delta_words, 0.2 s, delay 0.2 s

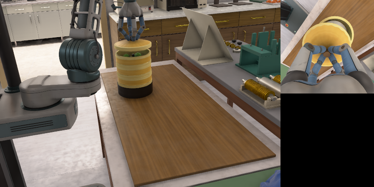R -53 286 1269, 0 100 -1, 97 0 23, 18, tips 0 -19 156, 17 0 157, 0 18 157, -19 0 157. Base. Camera 1306, -2 42 91, 100 5 0

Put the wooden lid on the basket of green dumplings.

R left 5 down 23 away 35 tipaway 0 close 15t500512494i479500488m500479488r520500489 B500500500
